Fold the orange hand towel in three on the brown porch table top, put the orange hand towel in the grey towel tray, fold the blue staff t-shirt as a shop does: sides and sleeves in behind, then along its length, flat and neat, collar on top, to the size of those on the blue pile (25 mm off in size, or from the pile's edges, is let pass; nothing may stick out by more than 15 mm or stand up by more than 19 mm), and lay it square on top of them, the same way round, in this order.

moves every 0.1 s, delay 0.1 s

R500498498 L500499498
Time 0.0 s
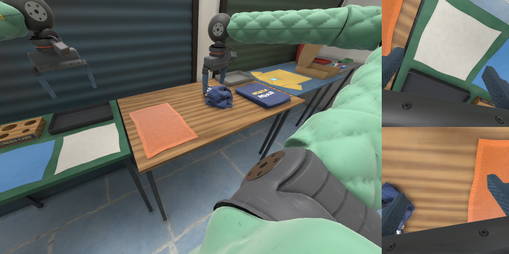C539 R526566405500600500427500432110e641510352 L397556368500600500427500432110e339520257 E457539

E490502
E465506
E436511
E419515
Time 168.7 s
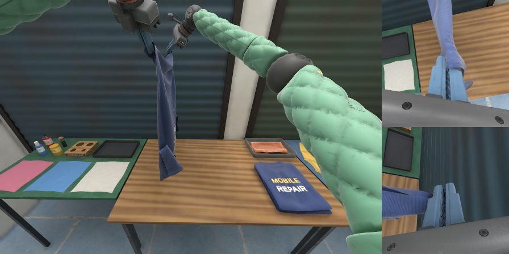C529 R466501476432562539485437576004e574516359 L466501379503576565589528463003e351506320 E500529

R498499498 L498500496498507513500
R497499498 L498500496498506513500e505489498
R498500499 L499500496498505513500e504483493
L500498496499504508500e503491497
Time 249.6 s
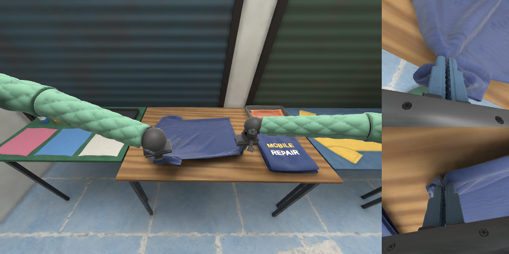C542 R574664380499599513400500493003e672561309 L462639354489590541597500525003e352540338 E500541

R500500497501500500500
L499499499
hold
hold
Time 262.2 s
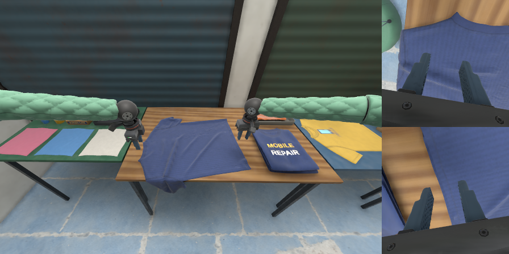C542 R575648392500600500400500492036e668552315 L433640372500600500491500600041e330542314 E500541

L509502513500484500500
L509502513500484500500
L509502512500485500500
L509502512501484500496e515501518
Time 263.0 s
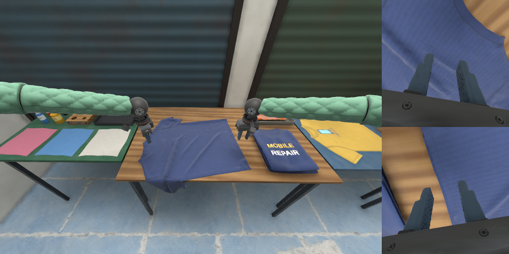C542 R575649392500600500400500492036e668552315 L440643383500600500448500585033e338542324 E500541

L505500507500491500500
hold
hold
hold
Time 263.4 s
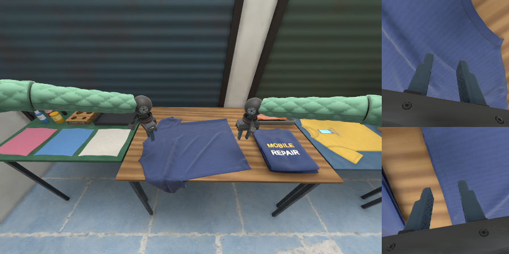C542 R575648391500600500400500492036e668552314 L443643387500600499436500577033e340543327 E500541

hold
hold
L499500499
hold
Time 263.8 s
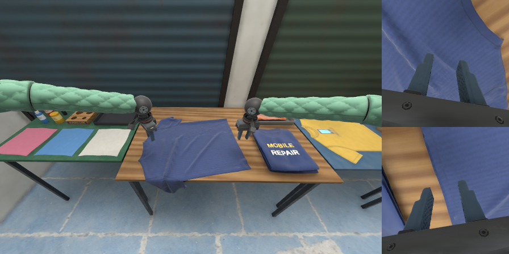C542 R575648392500600500400500492036e668552315 L443643387500600500436500577033e340543327 E500541

hold
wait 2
B503500500
L499499499 B508499500
B512499500
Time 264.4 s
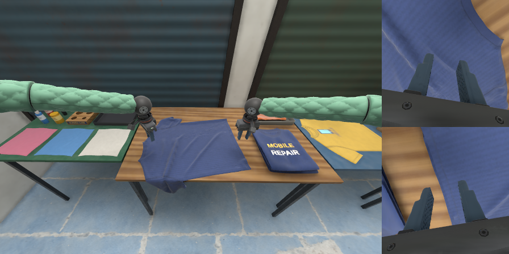C542 R575648392500600500400500492036e668552315 L443643387500600500436500577033e340543328 E500541

B516499500
B520499499
B522498499
B524498500
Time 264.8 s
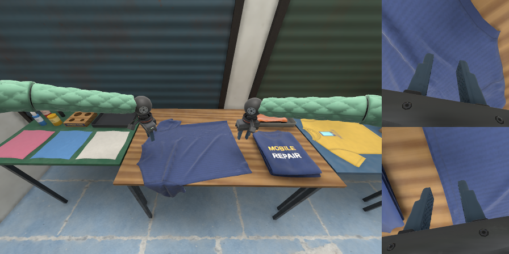C542 R575649392500600500400500492036e668552316 L443644388500600500436500577033e341543329 E500541

B527498500
B529498499
B530498499
B531497499
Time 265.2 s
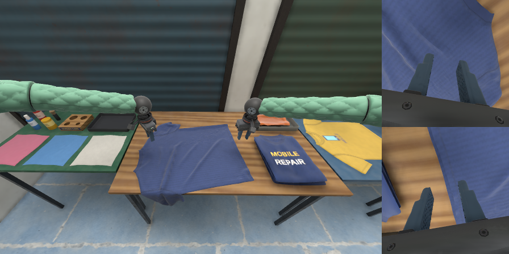C542 R575648392500600500400500492036e668552317 L443643387500600500436500577033e340543329 E500541

B532497499
B531498500
B529498500
B528498499
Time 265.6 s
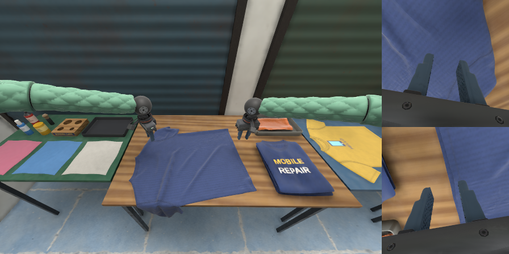C542 R575649391500600500400500492036e668552314 L442643387500600499436500577033e340543327 E500541

B526498499
B522498500
B519498500
B516499499
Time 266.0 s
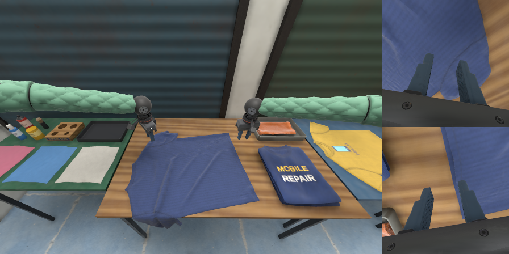C542 R575648391500600500400500492036e668552315 L443643387500600500436500577033e340543328 E500541

B512499500
B509499500
hold
hold
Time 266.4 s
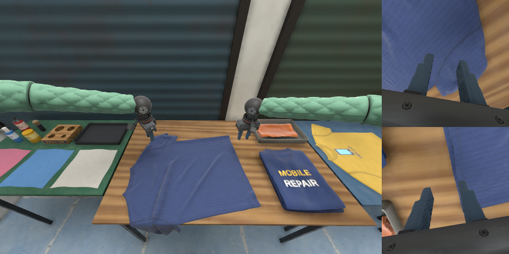C542 R575648391500600500400500492036e668552314 L443643386500600500436500577033e340543326 E500541

hold
hold
hold
R499500501 L500500501499499500500
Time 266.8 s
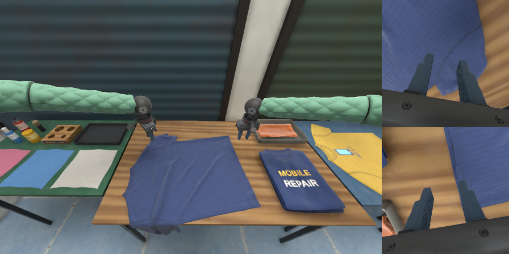C542 R575648391500600500400500492036e668552315 L443643387500600500436500577033e340543327 E500541

R497501505497500500500 L500503506497494501500
R495503509494499499500 L500506511495489502500
R493505511493499499500 L500507514493487503500
R493505512492500499500 L500507514493487503500
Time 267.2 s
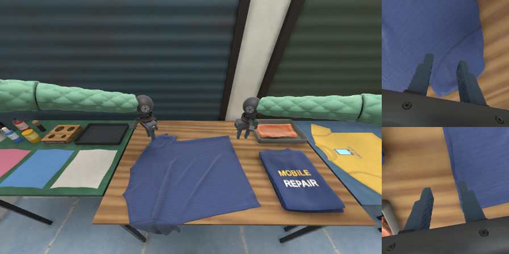C542 R574649394500600495400500491036e665553319 L443645390498600495430502571033e343544330 E500541

R493504512492500499500 L500508513493486503500
R494504511493499499500 L500508513493486503500e522506520
R494504510493499499500 L500506513493486503500
R494504511493499499500 L501506513493487503500
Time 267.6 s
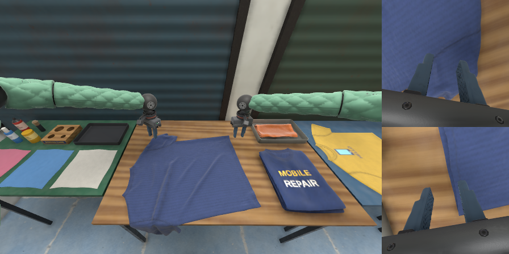C542 R572652399502599483400500491036e658554326 L443649396496598483416506554033e350546336 E500541

R494505512493500499500 L500508514493487503500
R493505511493500499500 L500508514493487503500
R493505511493499499500e473506524 L500507514493486503500
R494504512493499499500 L500507514493486503500e523511517
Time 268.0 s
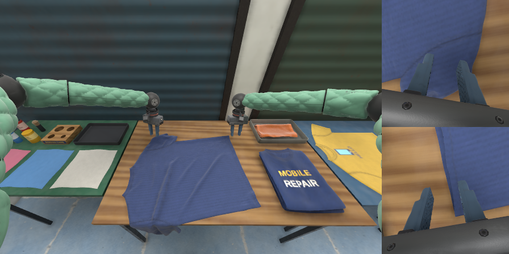C542 R569655405503596472401500490036e650557334 L443653403496596471407507535033e357549342 E500541

R494504512493499499500 L500508513493486503500e524511517
R493504511493499500500 L500507514493486503500e523514516
R494505511492500499500 L500507513493487503500e523519516
R494503512493500499500 L501506514494487503500
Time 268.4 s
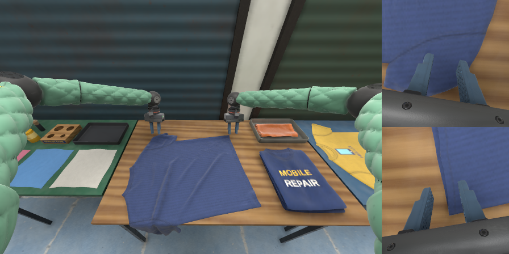C542 R566657410504592461401500488036e641558341 L443656409499592460401505514033e364552347 E500541

R494506511493499499500 L500509513494486503500
R494506511493499499500 L500508514493487503500
R495512512492499499500 L499514514492488501500
R497520513492498499500 L499521515492489499500
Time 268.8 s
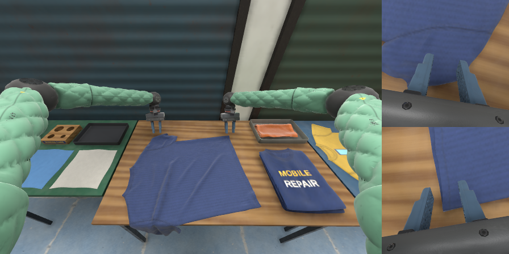C542 R564661416506587451401500488036e631562348 L444661416504587450400501493033e370558351 E500541

R497524513492498498500 L498524515492489499500e531534514
R497523512492498498500 L499523514492489499500e533532513
R498514507495499499500 L499513508495493499500e525524509
L499503501e516516506
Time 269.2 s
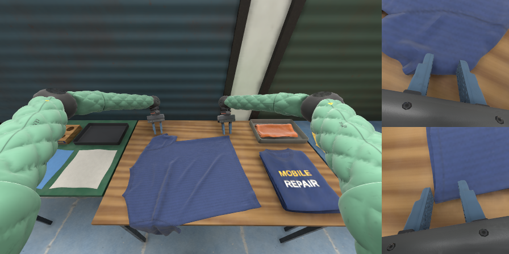C542 R563671422509579440401500485036e617572354 L443671423515579441403500476033e379569354 E500541

hold
hold
hold
hold
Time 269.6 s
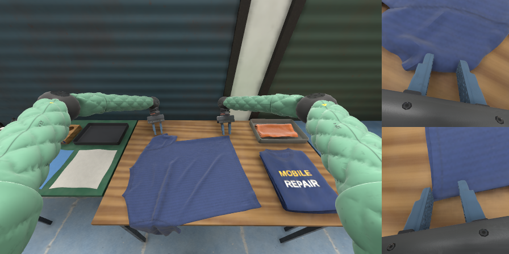C542 R562671422509579439401500485036e616573355 L443671423516578440404500474033e380570355 E500541

R501500501 L500500501
R502500501 L501500501
hold
hold
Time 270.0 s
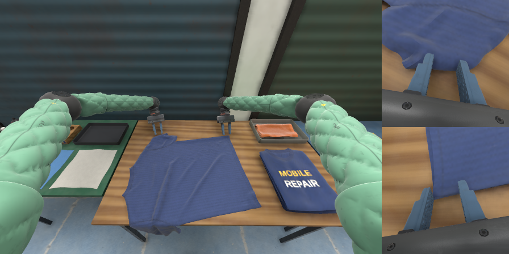C542 R563672423509579439401500485036e615573355 L443672424516578440404500474033e380571355 E500541

hold
R500503497 L500502497
R499507495 L500506496
R499509494 L500508496
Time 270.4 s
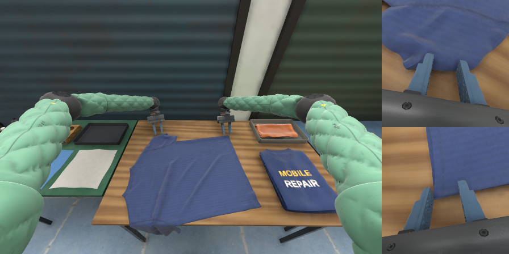C542 R563673422509579439401500485036e615574355 L443673423516579440403500474033e380572355 E500541

R499508494 L500508496
R499508494 L500508495
R499507495 L500506495500500500497
R500504496 L500503496
